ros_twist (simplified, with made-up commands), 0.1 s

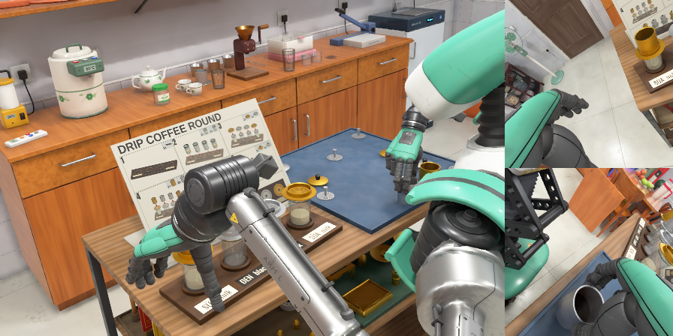R 324 -316 57, 0 0 -100, -2 100 0, 46, tips 15 15 125, 24 77 126, 6 77 125, -10 40 61, -21 40 55. L 349 447 243, 0 0 -100, -100 1 0, 96, tips 15 12 123, 21 -106 124, 4 -106 125, -13 -107 122, -28 -104 102. Base. Camera -84 818 685, 56 -70 -43, -80 -60 -7

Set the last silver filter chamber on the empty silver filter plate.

right_twist: {linear: {x: -0.001, y: 0.001, z: 0.014}, angular: {x: 0.00, y: 0.00, z: 0.00}}
right_gripper: {position: 0.031}
right_thumb: {thumb_x: 0.000, thumb_y: 0.000, thumb_z: 0.000}
right_index: {index_x: 0.000, index_y: 0.000, index_z: 0.000}
right_middle: {middle_x: 0.000, middle_y: 0.000, middle_z: 0.000}
right_ring: {ring_x: 0.000, ring_y: 0.000, ring_z: 0.000}
right_little: {little_x: 0.000, little_y: 0.000, little_z: 0.000}
left_twist: {linear: {x: 0.000, y: 0.000, z: 0.000}, angular: {x: 0.00, y: 0.00, z: 0.00}}
left_gripper: {position: 0.096}
left_thumb: {thumb_x: 0.000, thumb_y: 0.000, thumb_z: 0.000}
left_index: {index_x: 0.000, index_y: 0.000, index_z: 0.000}
left_middle: {middle_x: 0.000, middle_y: 0.000, middle_z: 0.000}
left_ring: {ring_x: 0.000, ring_y: 0.000, ring_z: 0.000}
left_little: {little_x: 0.000, little_y: 0.000, little_z: 0.000}
cmd_vel: {linear: {x: 0.000, y: 0.000}, angular: {z: 0.00}}
